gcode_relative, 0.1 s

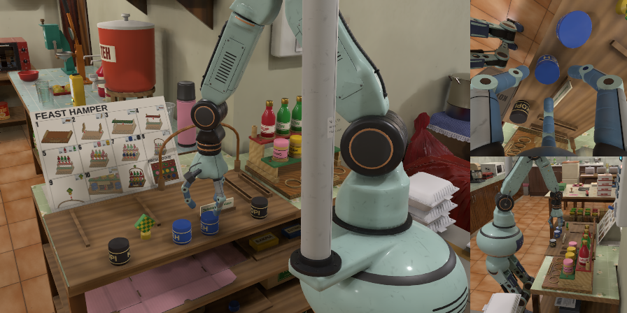R 305 191 97, 1 0 -100, 100 -3 1, 66, tips 0 -41 146, 35 20 146, -35 20 147. Base. Camera -491 666 634, 75 -52 -40, -56 -83 3

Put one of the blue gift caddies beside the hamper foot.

G91 G1 X0.0 Y-0.7 Z-6.9 A0.0 B0.0 C0.0 S56.6
